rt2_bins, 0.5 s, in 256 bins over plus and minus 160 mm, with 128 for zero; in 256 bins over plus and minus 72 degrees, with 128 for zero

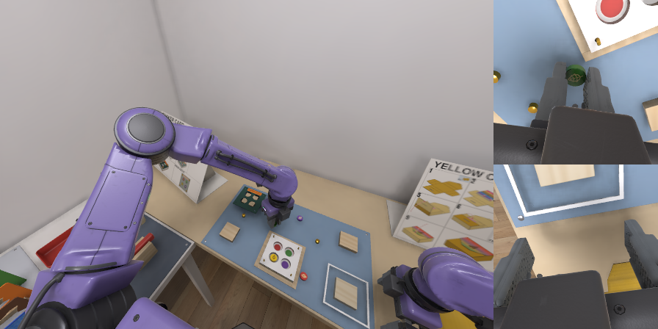R 345 -257 60, 0 0 -100, 100 -10 0, 94. L 464 64 55, 0 0 -100, -76 66 0, 20. Base. Camera 129 33 591, 71 29 -64, 38 -92 0

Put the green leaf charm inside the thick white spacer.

0 128 128 128 128 128 128 0 92 86 111 128 128 139 211 128 128 128
